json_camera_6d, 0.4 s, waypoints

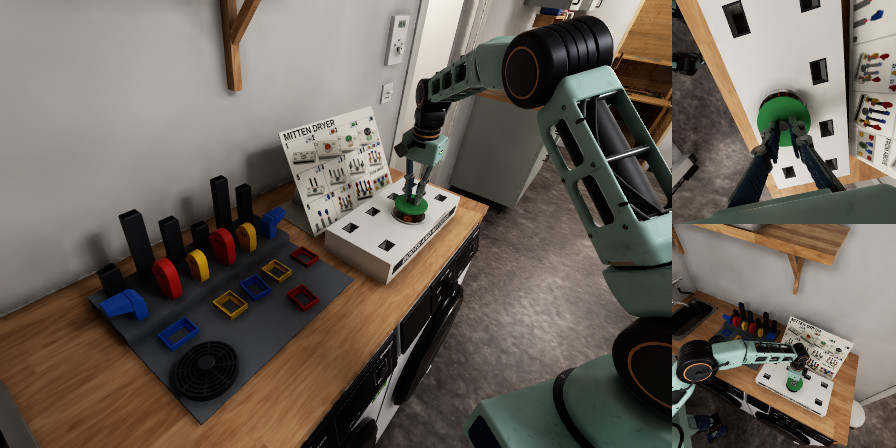R 213 -77 941, -2 76 65, -79 -41 46, 17. Base. Camera 604, 9 -81 -58
{"arm": {"position": [0.213, -0.077, 0.941], "rotation": [-0.617, 0.500, -0.608, -0.787, -0.413, 0.459], "gripper": 0.017}, "base": [0.000, 0.000, 0.000]}

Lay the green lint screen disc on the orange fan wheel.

{"arm": {"position": [0.213, -0.068, 0.947], "rotation": [-0.617, 0.507, -0.602, -0.787, -0.416, 0.457], "gripper": 0.014}, "base": [0.000, 0.000, 0.000]}
